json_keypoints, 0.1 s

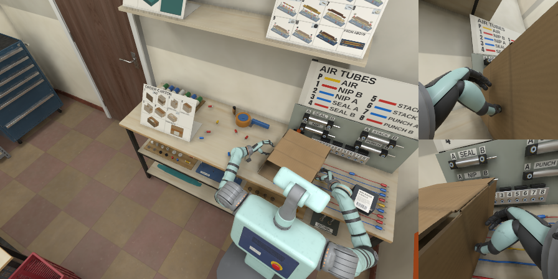R 549 -31 97, 7 79 -61, 100 -9 0, 44, tips 12 11 105, 18 68 105, 3 67 105. L 560 264 92, 42 -81 -41, -70 0 -71, 44, tips 10 -11 104, 17 -67 105, 4 -67 105. Base. Camera -382 -13 1323, 50 40 -77, 59 -81 -4
{"right": {"points": [540.8, -126.6, 169.3, 517.7, -28.5, 96.7, 581.2, -34.4, 96.5], "thumb": [11.7, 11.2, 104.6], "index": [17.5, 68.3, 105.1], "middle": [3.4, 67.0, 104.8]}, "left": {"points": [509.7, 361.6, 140.9, 537.2, 264.0, 69.2, 581.9, 264.1, 114.4], "thumb": [9.9, -10.9, 104.3], "index": [17.5, -67.0, 104.9], "middle": [3.7, -67.2, 104.9]}, "base": [0.0, 0.0, 0.000]}

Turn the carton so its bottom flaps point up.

{"right": {"points": [541.1, -121.3, 171.7, 517.8, -23.2, 99.1, 581.3, -29.0, 99.0], "thumb": [12.4, 11.4, 103.9], "index": [17.9, 68.0, 104.9], "middle": [3.4, 67.1, 104.8]}, "left": {"points": [509.8, 356.7, 146.8, 536.8, 258.6, 75.6, 581.9, 259.0, 120.6], "thumb": [12.9, -11.4, 104.1], "index": [17.4, -67.2, 104.9], "middle": [3.7, -67.6, 104.6]}, "base": [0.1, -0.1, 0.000]}
